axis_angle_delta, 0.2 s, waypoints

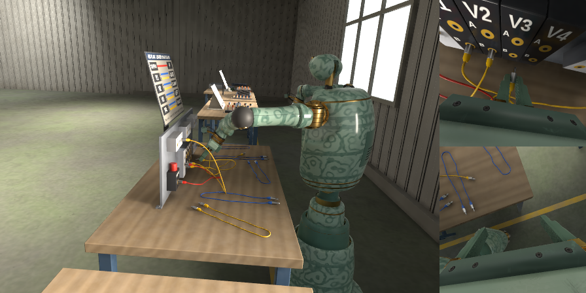R 387 -324 1068, 38 15 -91, 38 -93 1, 110. L 566 353 940, 51 29 -81, 49 -87 0, 13. Base. Camera -350 1580 1429, 53 -81 -27, -83 -56 4

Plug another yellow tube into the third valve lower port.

right position: 0.0 0.0 0.0
left position: 0.1 0.1 -0.2; rotation: -0.69 0.72 0.06 0.2; gripper: 0.0
base: 0.0 0.0 0.0
